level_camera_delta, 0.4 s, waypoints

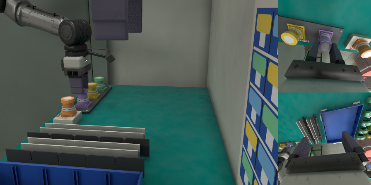R -24 22 375, 0 100 0, -16 0 -99, 94. L -189 236 845, 0 100 0, -15 0 -99, 35. Base. Camera 302, 0 29 96, 100 1 0

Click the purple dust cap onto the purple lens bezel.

R500500500 L500510500500500500491 B500500500
